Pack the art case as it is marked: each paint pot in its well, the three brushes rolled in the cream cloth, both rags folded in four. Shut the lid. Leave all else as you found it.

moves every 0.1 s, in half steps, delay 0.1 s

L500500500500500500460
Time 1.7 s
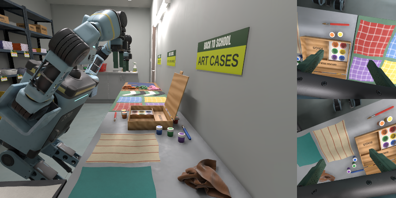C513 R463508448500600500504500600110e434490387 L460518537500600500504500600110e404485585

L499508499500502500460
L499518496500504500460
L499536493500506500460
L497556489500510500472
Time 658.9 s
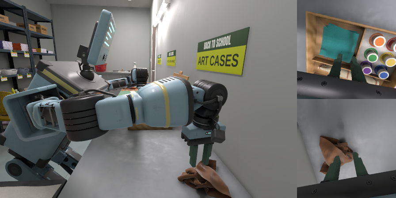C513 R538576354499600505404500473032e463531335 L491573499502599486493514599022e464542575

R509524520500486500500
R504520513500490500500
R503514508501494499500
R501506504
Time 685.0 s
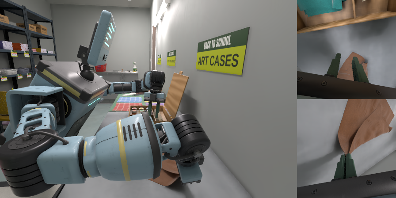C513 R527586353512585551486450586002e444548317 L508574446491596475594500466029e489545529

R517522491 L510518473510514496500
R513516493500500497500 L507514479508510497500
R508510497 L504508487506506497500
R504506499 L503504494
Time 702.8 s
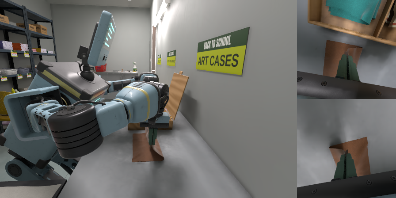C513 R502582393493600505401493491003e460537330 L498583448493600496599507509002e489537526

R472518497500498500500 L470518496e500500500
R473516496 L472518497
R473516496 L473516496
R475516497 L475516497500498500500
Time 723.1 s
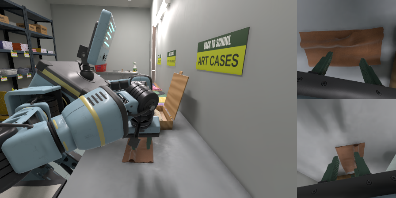C513 R493574372497590543400500493039e431544311 L491585422502600497525503597068e488533500

R507486476503500500500 L503496491501468501500e498496490
R507490479506500500500 L503498491500470503500e497498489
R505492483 L501498493500478503500
R503494489503500500500 L501500496501486501500
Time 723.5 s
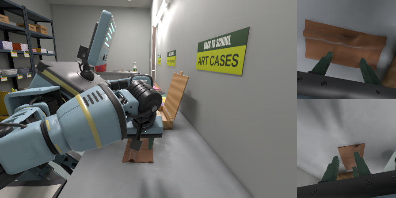C513 R495571367497589546400500493039e429543310 L491584420500600498500502600068e487532498

L501500499
hold
hold
L500506500
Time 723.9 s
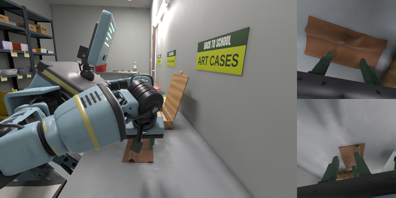C513 R495570366497588547400500493039e429543310 L492584419500600499494501600068e487532497

L500514497
L500526497501502499500
L500534494501504499500
L500536494500506500500
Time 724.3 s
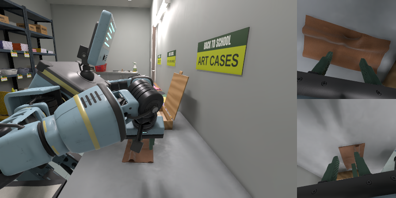C513 R495570366497588547400500493039e429543310 L492588419500600499495501600068e487533496

L500534494500504500500
L500528497
L501522499
L500518500
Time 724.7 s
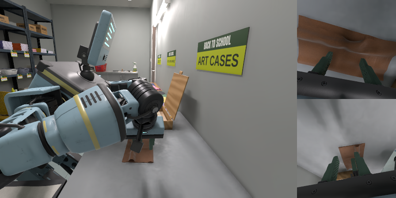C513 R495570366497588547400500493039e429543310 L492595418500600500497500600068e487538495

L500516500
L500512500
L500508500
hold
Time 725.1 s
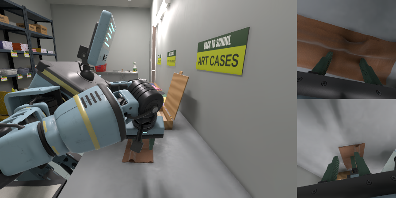C513 R495570366497588547400500493039e429543310 L492598418500600500497500600068e488540495

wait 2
L500502500
L500508500
L500512500
L500512500
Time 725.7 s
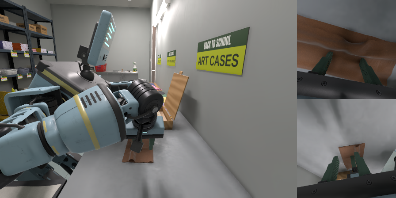C513 R495570366497588547400500493039e429543310 L492599418500600500497500600068e488540495

L500514500
hold
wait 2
L500514500500500500493
hold
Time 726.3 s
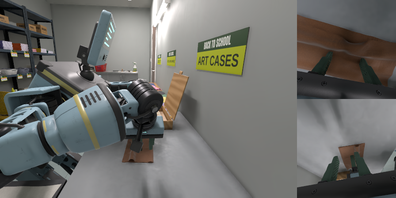C513 R495570366497588547400500493039e429543310 L492600418500600499497501600068e488541495

hold
hold
L501512501501500501493
hold
L500514500500500500497
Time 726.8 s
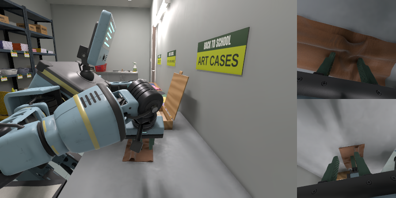C513 R495570366497588547400500493039e429543310 L492600418500600499497501600055e488541495

hold
L501512501501500499495
hold
hold
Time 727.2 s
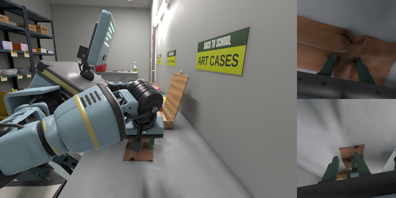C513 R495570366497588547400500493039e429543310 L492600418501600499497501600048e488541495

L501514501501500501500
L501514501501500501493
hold
L501514501500500500497
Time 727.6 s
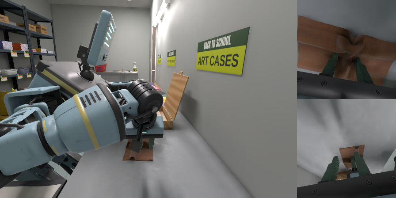C513 R495570366497588547400500493039e429543310 L492600418500600499497501600041e488541495

hold
L501512501503500500495
hold
L500514500500500500497
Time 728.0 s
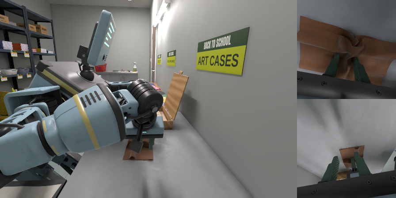C513 R495570366497588547400500493039e429543310 L492600418500600499497501600034e488541495

hold
L500514503501500501495
hold
L499512501500500500497
